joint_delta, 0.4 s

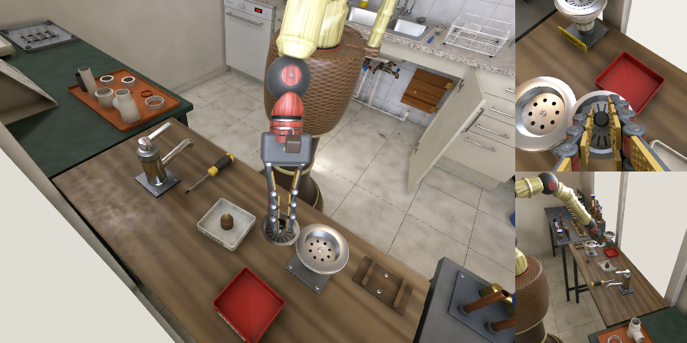R joints -6 12 64 66 77 12 86, 741 136 171, 53 26 -81, 46 -89 1, 16. Torso joints 386. Base. Camera 1030 178 621, -64 -23 -73, -40 91 6

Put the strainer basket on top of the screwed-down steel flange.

R438507501487474505526492 T498 B500500500
